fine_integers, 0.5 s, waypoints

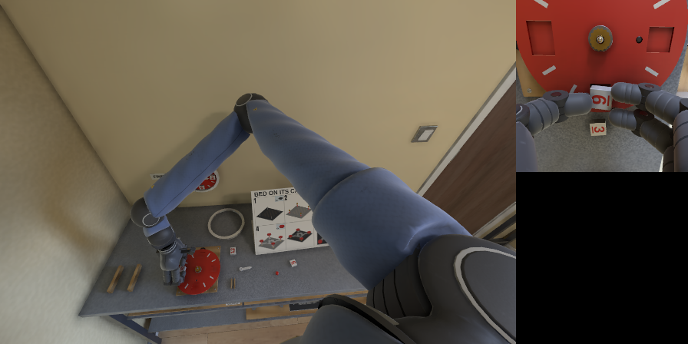R 582 59 47, 0 0 -100, -88 48 0, 17, tips 0 -21 159, 15 18 160, -15 18 160. Base. Camera 132 -45 842, 67 -38 -63, -49 -87 0
58196,5938,4704,-15995,26986,13,1745,0,-2149,15928,1517,1845,16022,-1517,1848,16014,0,0,0

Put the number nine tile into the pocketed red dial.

58232,5903,4444,-16711,26173,-115,237,0,-1546,15548,1517,1437,15817,-1517,1443,15816,0,-9,-4
